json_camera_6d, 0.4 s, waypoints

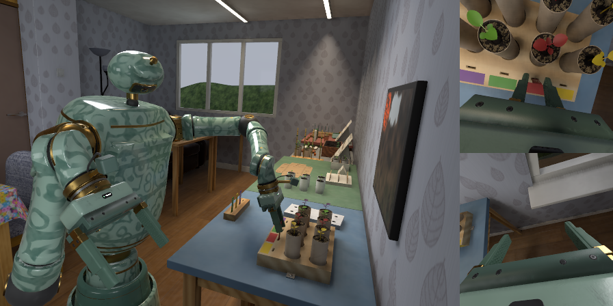R -145 165 453, 63 77 -11, -37 18 -91, 110. L 165 240 937, 29 96 6, -38 17 -91, 31. Base. Camera 502, 5 -98 -20
{"right": {"position": [-0.145, 0.165, 0.453], "rotation": [0.685, -0.610, -0.398, -0.371, 0.177, -0.911], "gripper": 0.110}, "left": {"position": [0.165, 0.240, 0.937], "rotation": [0.878, -0.241, -0.414, -0.382, 0.170, -0.909], "gripper": 0.031}, "base": [0.000, 0.000, 0.000]}

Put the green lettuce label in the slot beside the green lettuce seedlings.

{"right": {"position": [-0.145, 0.164, 0.453], "rotation": [0.684, -0.612, -0.397, -0.371, 0.177, -0.912], "gripper": 0.110}, "left": {"position": [0.156, 0.179, 0.943], "rotation": [0.878, -0.241, -0.413, -0.381, 0.170, -0.909], "gripper": 0.031}, "base": [0.000, 0.000, 0.000]}
